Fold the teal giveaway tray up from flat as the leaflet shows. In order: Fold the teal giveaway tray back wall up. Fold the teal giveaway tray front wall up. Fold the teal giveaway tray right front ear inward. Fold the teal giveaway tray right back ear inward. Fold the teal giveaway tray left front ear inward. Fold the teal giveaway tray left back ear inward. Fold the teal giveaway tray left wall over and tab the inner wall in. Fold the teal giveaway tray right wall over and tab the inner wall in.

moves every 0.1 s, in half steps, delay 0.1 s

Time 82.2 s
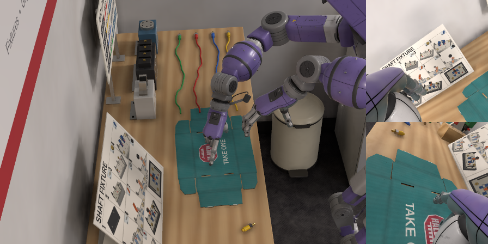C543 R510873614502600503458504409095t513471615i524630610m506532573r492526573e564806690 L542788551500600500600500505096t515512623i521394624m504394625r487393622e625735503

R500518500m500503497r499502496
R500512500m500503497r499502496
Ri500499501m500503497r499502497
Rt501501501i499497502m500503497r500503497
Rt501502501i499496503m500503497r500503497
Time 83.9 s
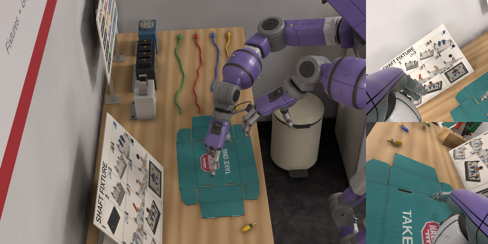C543 R511870601501600503456503410096t516471615i529636606m505540564r490538559e561805682 L542788551500600500600500505096t515512623i521394624m504394625r487393622e625735503

Ri498497502
R504536487502496498500i499498502
hold
hold
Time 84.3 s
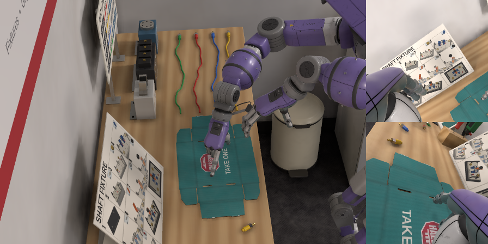C543 R510870600501600503457503410094t516476618i525631610m505540564r490538559e560806681 L542788551500600500600500505096t515512623i521394624m504394625r487393622e625735503

R498462514498506500500
R496422525496512501500t499495497
R496406529494514501500
R498418529496512501500e509456533
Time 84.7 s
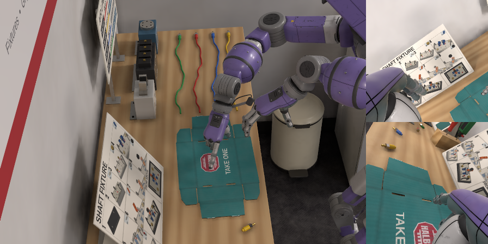C543 R510862603500600502452502412096t516474617i525631610m505540564r490538559e561802685 L542788551500600500600500505096t515512623i521394624m504394625r487393622e625735503

R497444519498508500500
hold
hold
hold
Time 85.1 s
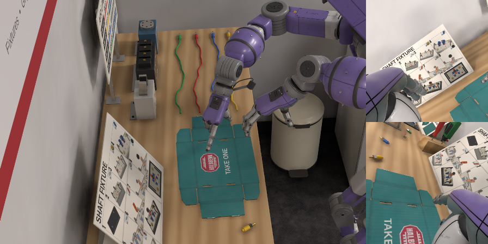C543 R510850607500600500447500415096t515471615i525631610m505540564r490538559e563796690 L543788551500600500600500505096t515512623i521394624m504394625r487393622e625735503

hold
Li499500500m500507500r500502500
Li497500500m500533494r500520501
Li495500500m501555473r501551487
Li495500500m502550457r502562457
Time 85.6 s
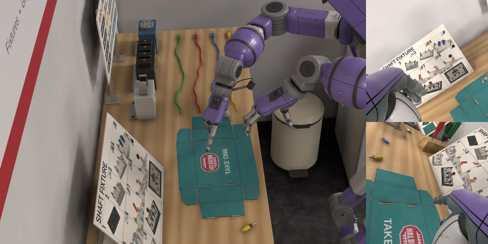C543 R510850607500600500447500415096t515471615i525631610m505540564r490538559e563796690 L543788551500600500600500505096t515512623i520394624m504406625r487399622e625735503

Lm502527461r502541448
Lr502515463
Lm500502493r501502487
Lm500501495r500500494
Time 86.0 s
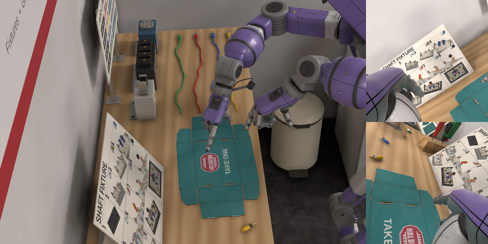C543 R510850607500600500447500415096t515471615i525631610m505540564r490538559e563796690 L543788551499600500600501505072t515512623i515395624m506456580r490460572e625735503

Lr500499496
Ri499499501
Rt500503502i497494505m500501501 Lm500500499
Rt500509504i494485509m500501505r500501502
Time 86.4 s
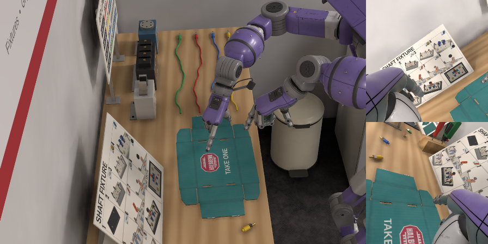C543 R510850607500600500447500415096t515471615i525630610m505540564r490538559e563796690 L543788551500600500600500505072t515512623i515395624m506457575r490460566e625735503

Rt500513506i492480511m501501506r500501504
Rt500513506i494482509m501502508r500501505
Rm500503506r500501505
Rr500502504
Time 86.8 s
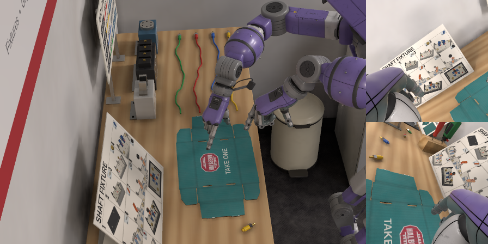C543 R510850607500600500447500415077t515484622i516611622m506541570r490539562e563796690 L543788551500600500600500505072t515512623i515395624m506457575r490460566e625735503

hold
hold
R488502500502504500500t500506502i500494502 L487534518500512500500t500498501i500506502
R475506498504508497500t500512502i500488502 L474568539500526500500t500493502i500513502
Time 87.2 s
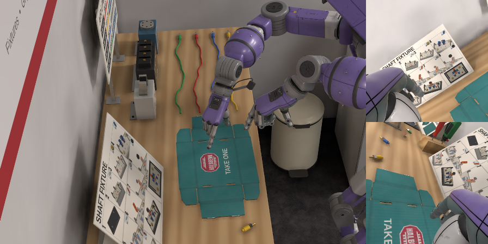C543 R510850607500600500447500415072t515488623i516606624m506544574r490540566e563796690 L543788551500600500600500505072t515512623i515395624m506457575r490460566e625735503

R469508497503510495500t500515500i500485500 L469582545500530500500t500488501i500515500
R471508498504512497500i500489496 L471580545500530500500t500487501e436524502
R473506498504512497500t499508494i499491490 L471582545500530500500i500503499e429536499
R471506498504510497500t500509489i500490485 L471580545502530502500i500500499e430538503
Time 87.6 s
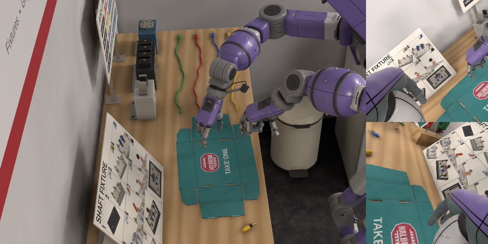C543 R504852607503600502441504419048t515503624i516589624m506544574r490540566e561796685 L536804560500600499599500485054t515502624i515411625m506457575r490460566e613738505

R471506498502510498500t500509485i499496492 L471580545502530502500e430546503
R471508498502510498500t500504491i500497493 L470580543500530500500t500500497e429558501
R471510498504510497500t499502498i500498498 L470582543500530500500t500498500i500508500m500500499r500500499e430564505
R471506498504510497500t500506501i501492496m500500498r500500498 L469580545502530502500t500501500i500500501r500501500e434568506
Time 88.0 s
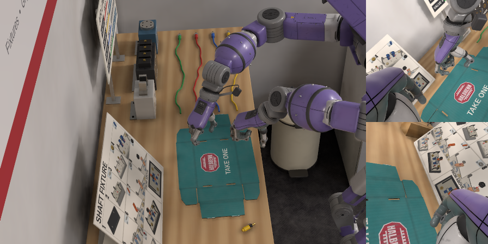C543 R498853607506600504435507424034t516513610i515581612m506544574r490540566e558797680 L530822570500600499593499463048t515496625i515411624m506457575r490460566e597748506

R471504498504510497500t500501499i500499500m501500500r500499500 L469578545502530502500t500498500i500501501r500501500e439570510
R471508498504510497500t500504498i500497500m500500499r500500499 L471582545500530500500t499500499i500496500r500500501e438572520
R471508498504510499500t500498497i499504500m500500501r500500501 L469582545500530500500m500500501r500499500e443574523
R472508500504510499500 L470582543502528502500t500501499
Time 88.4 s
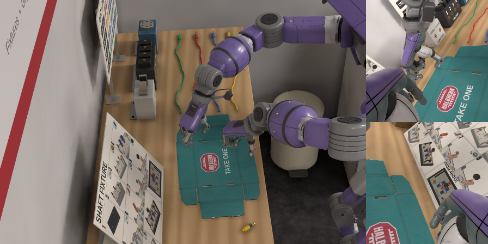C543 R492855606509599506430510430029t515516610i516576609m506544573r490540566e557797673 L524839580501600499582499443045t515495624i515412625m506457574r490460566e583762509

R471508498504510497500i500503500 L473582537502524502500e458564529
R471510498504510497500i500501500 L479588532500522502500
R473512498504510497500 L487590518500514502500e473564522
R475514498504508497500 L495590507e485572508
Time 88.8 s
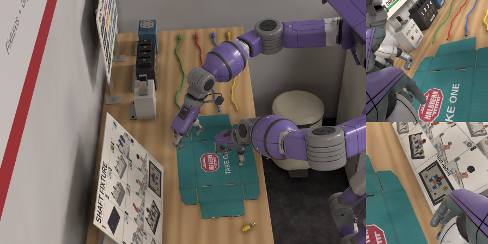C543 R485857606511599508425514436031t515515608i516579609m506544574r490540566e555798665 L518858588500600499569499428047t515495623i515411624m506457575r490459566e573776516

R479522497502506500500 L498568500e494560501
R484528499502504500500 L500540500e498538500
R486526500 L500526500e500526500
R490528500 L502532498t497500500e500526500
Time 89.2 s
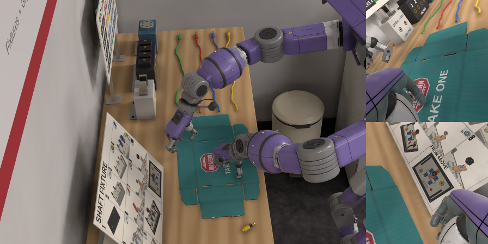C543 R481861606513599509422516440032t515515608i516579609m506544574r490540566e555800656 L517871589499600500568500426047t515496623i515412624m506457575r490459566e571788517

R492520501 Le500524500
L503534495t498498500i500498500
Lt498498500i501497500
hold
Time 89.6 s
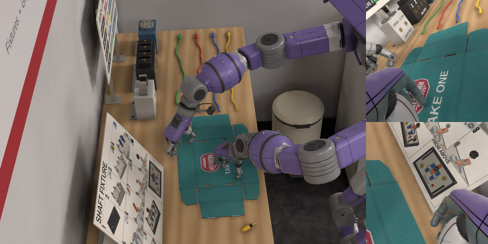C543 R480865606513599509422516440032t515515608i516579609m506544574r490540566e555802653 L517871590499600500568500427048t514497623i515413624m506457575r490459566e571789517

Li501496501
Lt498497500
R494500499 Li501496501
R491500497 Li501495500
R491502497
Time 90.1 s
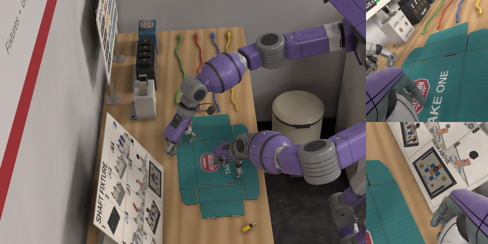C543 R480864606513599509422516440032t515515608i516579609m506544574r490540566e555802652 L517871590499600500568501427047t514497623i514413624m506457575r490459566e571790517

Li501494500
L501534496t499496499
Li502494500
R494506501 Lt498496499
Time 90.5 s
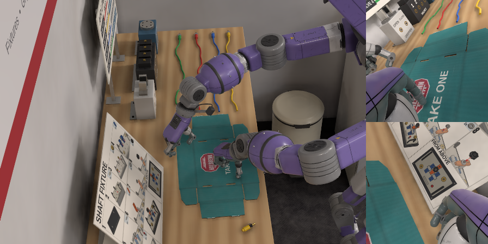C543 R479865606513599509422516440032t515515608i516579609m506544574r490540566e555802651 L517871590499600500568501427047t514497623i515412624m506457575r490459566e571790517

R492524501
R492542501 Li501494500
R494546501
R494542499 Lt498496500
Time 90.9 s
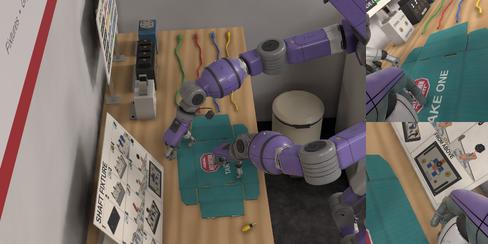C543 R479870606513599509422516440032t515515608i516579609m506544574r490540566e556805648 L517871589499600500568501427047t514496623i515411624m506457575r490459566e571790517

R494534499
R496520501
R502512502
R513510504 Lt497497500i501494500
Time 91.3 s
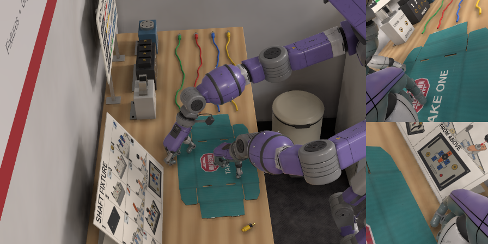C543 R479875606512599509422515440031t515515608i516579608m506544574r490540566e557808642 L517871589499600500568501427047t514496623i515411624m506457575r490459566e571790517

R521510503 Lt499497500
R523510502 Li501493500
R518512501i500498501
Ri500494501 Lt499496500
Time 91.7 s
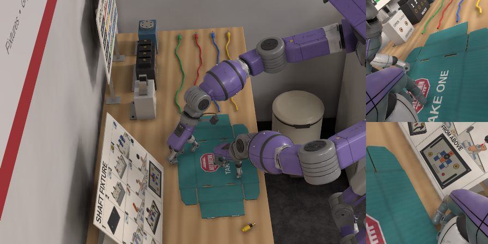C543 R482875607511599509421514440035t515515608i515586609m506544574r490540566e556808654 L517871589499600500568501427047t514496623i515412624m506457575r490459566e571789517

R508514497501496496500i501491501
Ri501490501
Ri501489500
Ri501488500 Li501492499
R512514496i502487500
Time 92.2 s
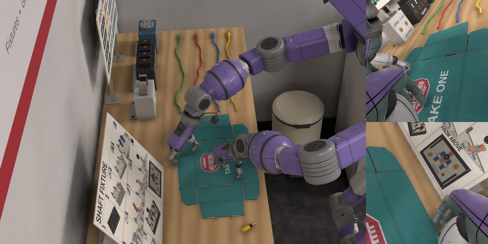C543 R482874607511599508421514440035t515515608i515585609m506544574r490540566e556808655 L517871589499600500568501427047t514496623i515412624m506457575r490459566e571789517

R512510498i502486499 Li500491500
R512508498i502485499 Li500496500
R510504496i502484498 Li500497500
R510500496i503482497
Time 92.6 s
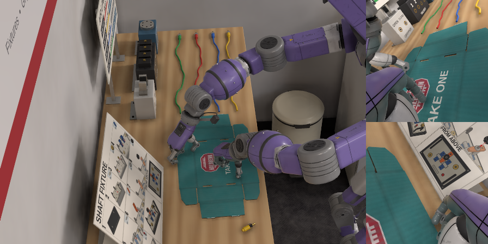C543 R482874607511599509421514440035t515515608i514586610m506544574r490540566e556807656 L517871590499600500568500426050t514497623i516407624m506457575r490459566e571789517

R510496496i503482496 Lt499495500i499498500
R509492494i503481495e498486511 Li499498500
R511490494e498486512 Li499499500
R513490494i503481494 Lt500494500i499499500
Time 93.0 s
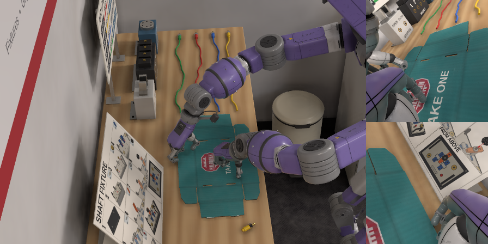C543 R482873607512599509421515441034t515515608i515584611m506544574r490540566e556806657 L517871590500600500567500426050t514497624i516408624m506457575r490459566e571789517

R513488494i503482494 Lt500493500i498500500
R502486502i499504500
R500488500i498512503 Li498502501
R502490502i498512503
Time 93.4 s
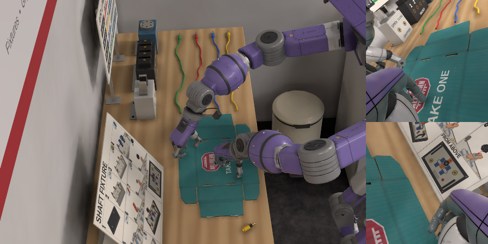C543 R484869606512599509422515439025t515515608i518567606m506544574r490540566e555804659 L517871590500600499567500426050t513497623i516407624m506457575r490459566e571789517

R506490501 Lt501493501i498503501
R508488501503500495500 Li498503500
R508488501505500493500 Li498504500
R510490498505500491500 Lt501491501
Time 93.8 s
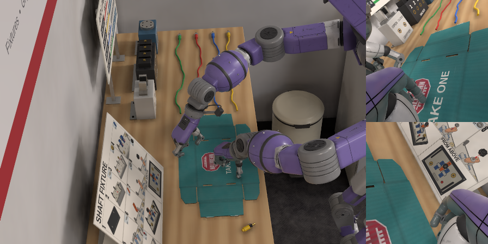C543 R486866607513599510422517439031t515515608i516579609m506544574r490540566e555802662 L517871590499600500567500426050t513498624i515409624m506457575r490459566e571789517

R512492500507500491500 Lt501490500
R514494500507500493500 Li499503500
R514496500505500493500 Lt502489500i499504500
R514498502501498496500
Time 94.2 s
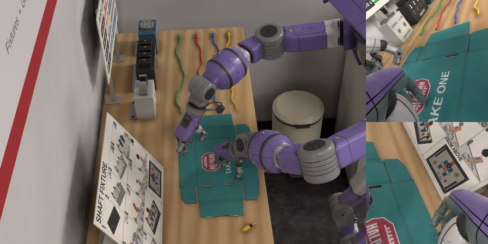C543 R490863607519597515423524440031t515515608i516579609m506544574r490540566e555799662 L517871590499600500567500426050t513498624i515409624m506457575r490459566e571789517

R516502501500494498500 Lt502489500i499506500
R517506503498486502500 Lt501489500
R517508503495478505500
R517510505493474505500e508504537 Lt501488500i499506500
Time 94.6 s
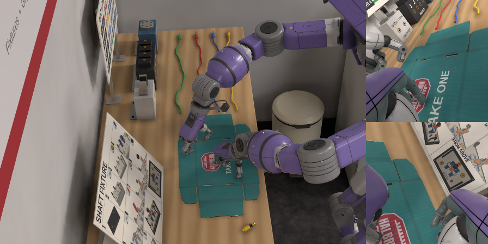C543 R494863607518597516427524437031t515515608i516579609m506544574r490540566e555799666 L517871590500600499567500426050t514497624i515409624m506457575r490459566e571789518

R515512508493476505500 Li499507500
R516514510493480505500 Li500507501
R516518514494486503500 Lt501487500i500507501
R513518520496494503500
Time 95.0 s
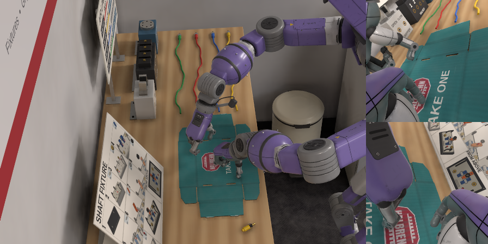C543 R499865609511598514438517423031t515515608i516579609m506544574r490540566e557801674 L517871590500600499567500426049t514497624i514410623m506457575r490459566e570789518

R512518524 Lt501487500
R508518527
R506516523 Li501507501
R502510514 Li501508501
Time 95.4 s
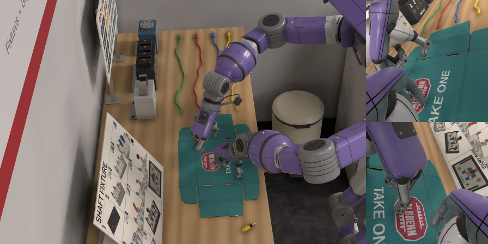C543 R502868614509599512440515421031t515515608i516579609m506544574r490540566e560803681 L517871590499600499567500426049t514497624i514410624m506457575r490459566e571789517

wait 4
R496504501
hold
Li501509500
R496504501
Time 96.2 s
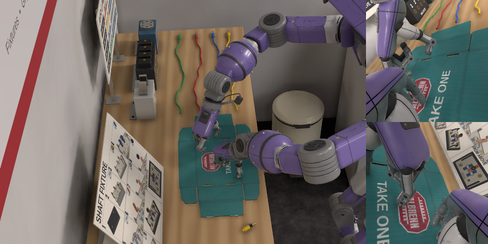C543 R503869616509599512440515421031t515515608i516579609m506544574r490540566e561803683 L517871590499600500568500426049t514498624i515410624m506457575r490459566e571789517

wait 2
R466488487500512498500 L501538494
R431474474500524498500 L501540494i501509501
R418476468500528500500
R419492472500528500500 L503540491
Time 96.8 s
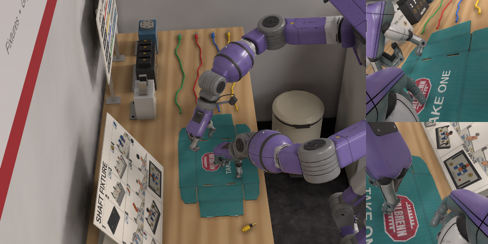C543 R498867614511599511435515425031t515515608i516579609m506544574r490540566e558802676 L517871590499600499568500426050t514498624i515411624m506457575r490459566e571789518

R428518477500526500500
R440540481502520502500
R464550490502510502500
R483546495
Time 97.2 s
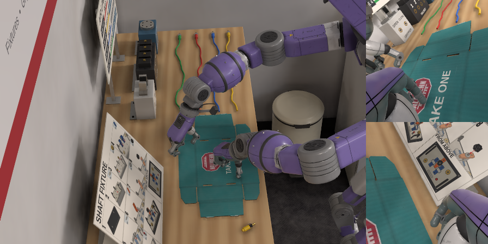C543 R483867609514599509422516439031t515515608i516579609m506544574r490540566e555804656 L517871590499600500568500426049t515498624i515411624m506457575r490459566e571789517

R492538499 Li500509501
R496524501
R502516500
R512514500i500501501
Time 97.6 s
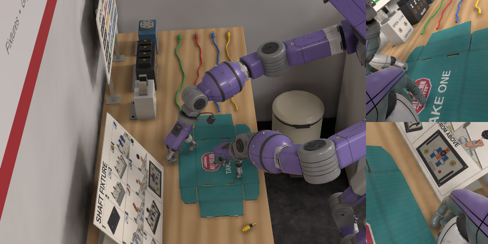C543 R480875608513599509420515442031t515515608i516578608m506544574r490540566e556808649 L517871590499600500568500426049t514498624i515411624m506457575r490459566e571789517

R520512501e497494547 Li501509500
R523512502e499492543
R518514499i500498502
hold
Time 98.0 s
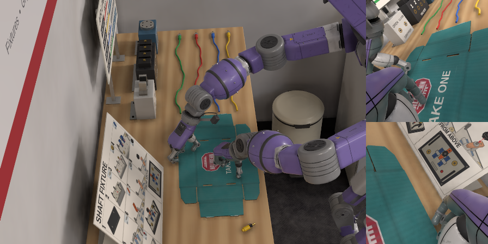C543 R482875608511599508420514442034t515515608i515584608m506544574r490540566e556807658 L517871590499600500568500426049t514498624i515411624m506457575r490459566e571789517

R510516496i501493502
Ri501491501
Ri501490501
R512516496i501489500
R514514496i501488500
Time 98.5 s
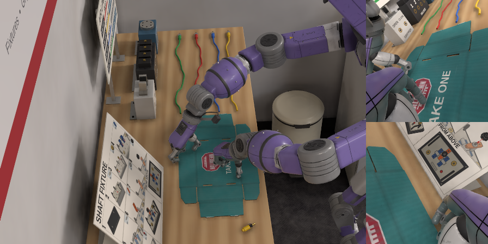C543 R483875608511599508419513443034t515515608i515585609m506544574r490540566e556806659 L517871590499600500568500426050t514498624i515411624m506457575r490459566e571789517

R515512496i502487500
R514510496i502485499
R514508496i502484498
R511506494i503482497
